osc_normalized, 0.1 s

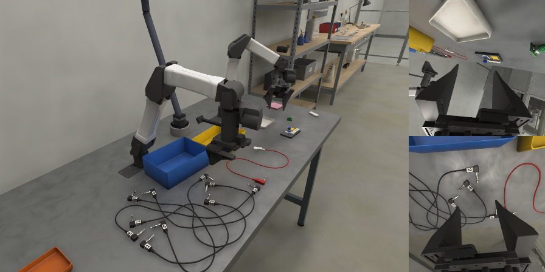R 388 -221 972, -2 1 -100, -4 100 1, 75. L 334 389 937, 46 -65 -60, 73 67 -16, 75. Camera 826 -844 1474, -55 69 -48, 79 62 -1

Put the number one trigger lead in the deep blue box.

[0.000, 0.000, 0.000, 0.000, 0.000, 0.000, -1.00, 0.004, 0.009, -0.005, 0.038, -0.040, -0.045, -1.00]
